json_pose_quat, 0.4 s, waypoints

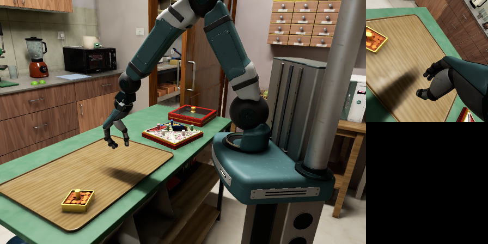R 466 -180 119, -29 12 -95, 86 -39 -32, 39, tips 15 20 125, 21 73 125, 4 74 125. Base. Camera 354 680 519, -13 -93 -34, -99 12 4
{"arm": {"position": [0.466, -0.180, 0.119], "rotation": [0.132, -0.828, -0.537, 0.092], "gripper": 0.039, "thumb": [0.015, 0.020, 0.125], "index": [0.021, 0.073, 0.125], "middle": [0.004, 0.074, 0.125]}, "base": [0.000, 0.000, 0.000]}

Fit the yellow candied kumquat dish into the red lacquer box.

{"arm": {"position": [0.542, -0.045, 0.115], "rotation": [0.109, -0.712, -0.683, 0.121], "thumb": [0.015, 0.019, 0.125], "middle": [0.004, 0.074, 0.126]}}
